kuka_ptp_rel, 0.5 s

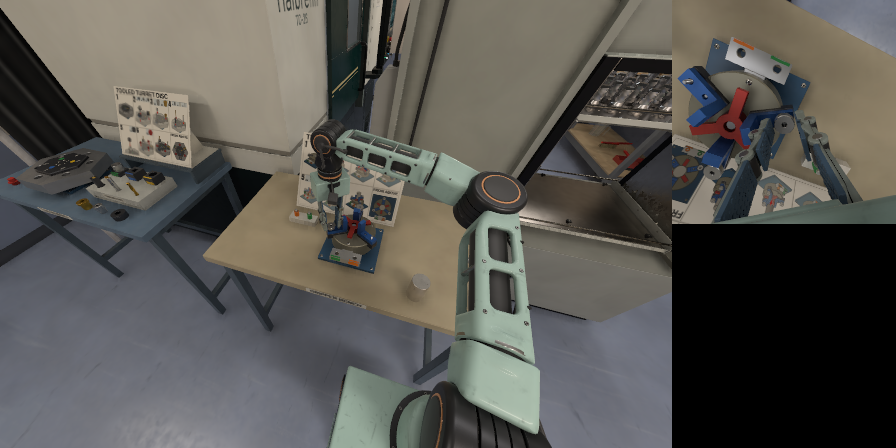R joints 8 77 95 88 103 -95 -137, 468 322 139, 0 0 -100, -62 78 0, 32. Torso joints 373. Base. Head 17 47. Camera -3 159 659, 66 20 -73, 30 -95 0

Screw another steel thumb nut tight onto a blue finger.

PTP_REL {A1 0.15, A2 0.55, A3 0.23, A4 0.19, A5 -0.42, A6 0.06, A7 -13.69}
